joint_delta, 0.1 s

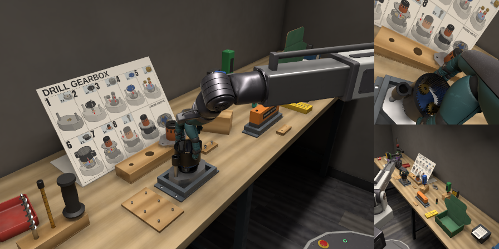R joints -32 88 181 -35 -78 79, 704 291 113, 0 2 -100, 74 -67 -1, 69, tips 15 4 123, 24 88 123, 6 88 123, -8 29 64, -17 31 56. Torso joints 693. Base. Camera 470 971 575, 29 -83 -48, -95 -32 -1

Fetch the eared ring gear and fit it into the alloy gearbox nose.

R500496500500503502485t502536493i498485501m500485498r500500499l501500501 B500500500
